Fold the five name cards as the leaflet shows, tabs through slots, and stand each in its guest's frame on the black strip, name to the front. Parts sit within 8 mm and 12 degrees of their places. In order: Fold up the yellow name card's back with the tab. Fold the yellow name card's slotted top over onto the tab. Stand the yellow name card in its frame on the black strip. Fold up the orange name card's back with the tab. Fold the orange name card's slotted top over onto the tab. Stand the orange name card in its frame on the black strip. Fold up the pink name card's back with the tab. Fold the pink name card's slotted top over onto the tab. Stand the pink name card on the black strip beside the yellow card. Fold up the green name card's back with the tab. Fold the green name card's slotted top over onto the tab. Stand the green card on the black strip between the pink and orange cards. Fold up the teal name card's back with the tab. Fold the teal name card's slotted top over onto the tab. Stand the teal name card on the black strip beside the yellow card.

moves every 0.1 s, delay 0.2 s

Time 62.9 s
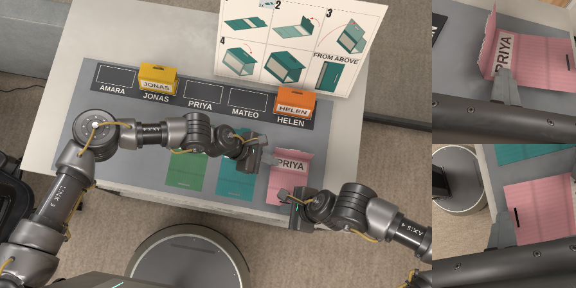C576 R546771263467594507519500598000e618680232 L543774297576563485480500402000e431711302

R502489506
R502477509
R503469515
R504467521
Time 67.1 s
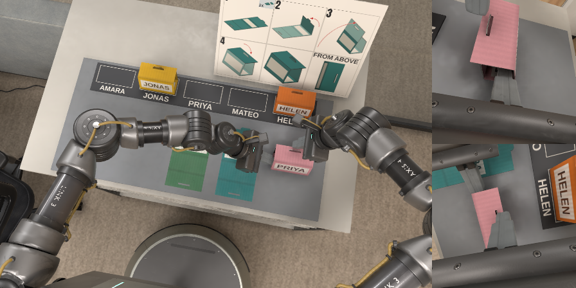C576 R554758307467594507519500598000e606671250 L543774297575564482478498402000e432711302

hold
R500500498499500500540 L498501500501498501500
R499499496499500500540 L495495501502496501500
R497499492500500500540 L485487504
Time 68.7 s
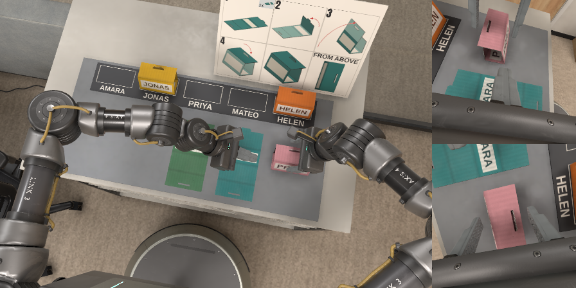C576 R552764300467594506518500598073e608673248 L526757297575564486482500402000e412698308

R499500500500500500474
R500500500
hold
hold
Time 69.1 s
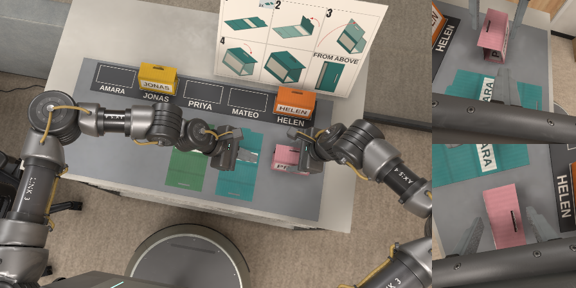C576 R552764300467594506518500598062e608674248 L526757297575564486482500402000e413698308

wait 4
R499499499
hold
hold
hold
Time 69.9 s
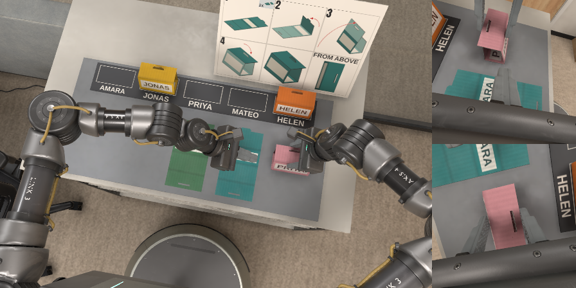C576 R552764300467594506518500598050e608674248 L526757297575564486482500402000e413698308

R500494500 L491500501500500500540
R499488501 L479500502500500500540
R492487507 L462499504500500500540
R484491513 L448498505500500500540
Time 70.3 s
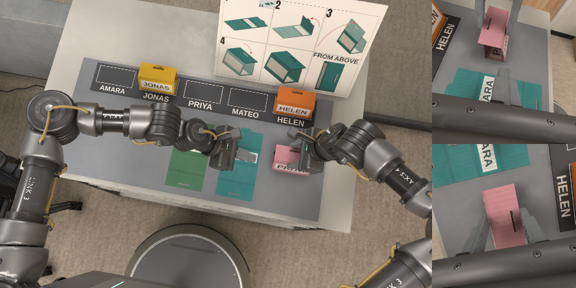C576 R552762300466594506518500598050e608673248 L524757297575564486481500402000e411698308

R472495524500500500500 L435499508500500500540
R463496533 L427499509500501500540
R455497541e459497541 L424499509500501500540e427492485
R451497545e453498542 L425498508499501500530e430490480
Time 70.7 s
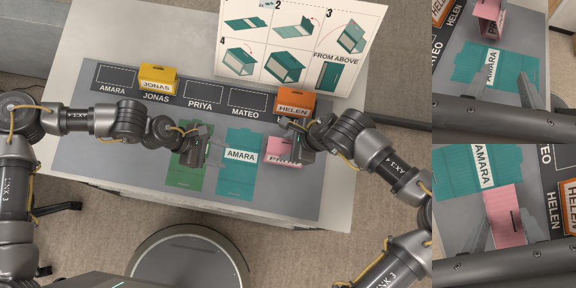C576 R544759307466594506518500598050e603671253 L502756299575565486482500402053e392697308

R450498544e450501539 L431498507e438491477
R452499542501501500500e449503535 L441499506e447493477
R453500542 L455500504e461494480
R454500542 L470500503
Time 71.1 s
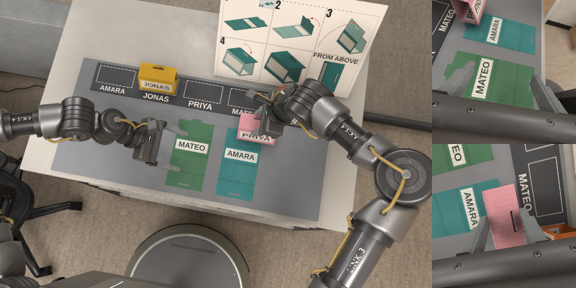C576 R525758324466594505518501598050e585671270 L473756302575564486481500402090e364694300

R452502544 L485500502
R451504545
R452505544
R458505539
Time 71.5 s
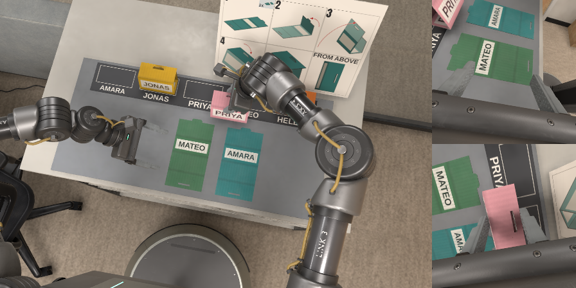C576 R505759341466594506519501598050e561673282 L462756303575564485481500402090e352693294

R468503530
R479501520
R490500511
hold
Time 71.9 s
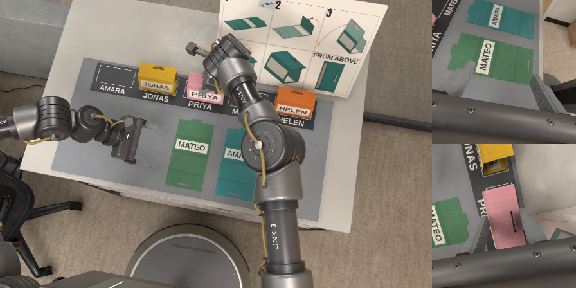C576 R489760355466594506519501598050e528681287 L462756303575564485481500402090e352693294

hold
hold
R500500500
R500501500
